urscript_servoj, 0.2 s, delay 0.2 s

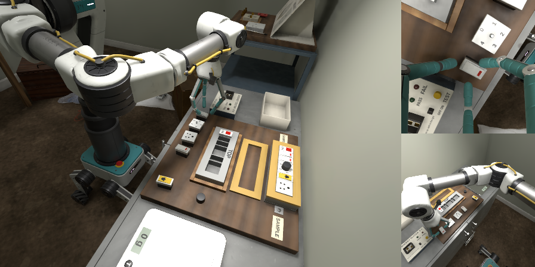R joints 89 19 -81 89 -97 97 71, 523 43 77, 0 0 -100, -100 4 0, 41, tips 0 -27 200, 23 13 200, -23 14 200. Torso joints 270. Camera 721 -573 560, -23 69 -69, 93 37 6
servoj([1.5492, 0.3318, -1.4116, 1.5519, -1.6994, 1.6859, 1.2398])
rq_move(196)
set_thumb([0.000, -0.027, 0.200])
set_index([0.023, 0.013, 0.200])
set_middle([-0.023, 0.014, 0.200])
set_torso([0.270])

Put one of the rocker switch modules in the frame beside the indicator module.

servoj([1.5248, 0.3349, -1.4267, 1.5482, -1.7217, 1.6614, 1.2331])
set_middle([-0.023, 0.014, 0.199])
